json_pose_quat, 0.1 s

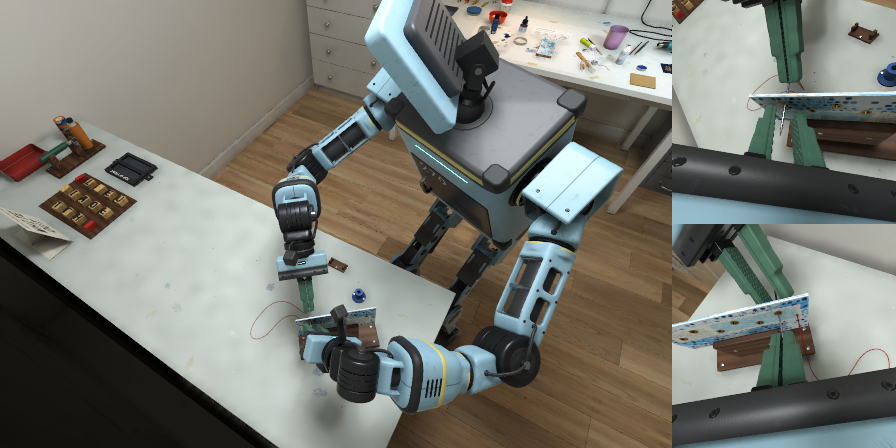R 581 33 947, 33 63 -71, 89 -46 1, 1. L 606 88 947, -1 -79 -61, -77 40 -50, 19. Base. Camera 731 407 1741, -34 -52 -78, -81 59 -4
{"right": {"position": [0.581, 0.033, 0.947], "rotation": [0.197, -0.788, -0.483, -0.327], "gripper": 0.001}, "left": {"position": [0.606, 0.088, 0.947], "rotation": [0.190, 0.380, -0.814, 0.397], "gripper": 0.019}, "base": [0.000, 0.000, 0.000]}

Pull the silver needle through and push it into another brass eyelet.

{"right": {"gripper": 0.000}}
